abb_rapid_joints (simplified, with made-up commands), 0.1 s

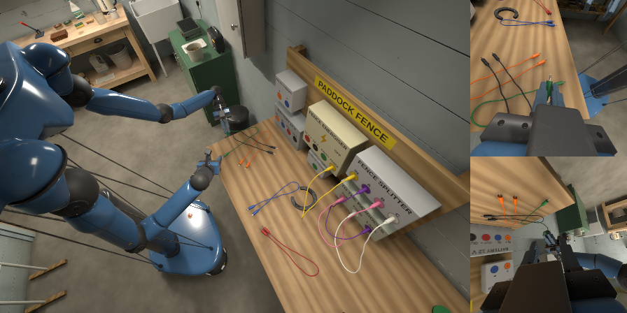R joints -14 -13 120 40 -68 131, 433 5 185, 41 71 -57, -86 50 -1, 42. L joints 16 32 50 48 -106 -114, 562 187 119, -15 -78 -60, -98 20 -2, 11. Torso joints 803. Base. Camera 410 -593 1024, 11 55 -83, 90 -41 -15
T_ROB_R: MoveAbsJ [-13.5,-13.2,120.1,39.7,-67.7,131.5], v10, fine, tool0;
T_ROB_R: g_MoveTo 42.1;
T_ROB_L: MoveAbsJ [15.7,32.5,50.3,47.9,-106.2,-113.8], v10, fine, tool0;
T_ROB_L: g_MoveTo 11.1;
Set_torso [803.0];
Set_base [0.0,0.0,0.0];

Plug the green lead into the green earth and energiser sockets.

T_ROB_R: MoveAbsJ [-13.5,-13.1,120.0,39.7,-67.7,131.5], v10, fine, tool0;
T_ROB_L: MoveAbsJ [18.8,32.7,50.6,59.7,-104.6,-106.7], v500, fine, tool0;
T_ROB_L: g_MoveTo 0.5;
Set_base [0.0,-0.2,0.0];
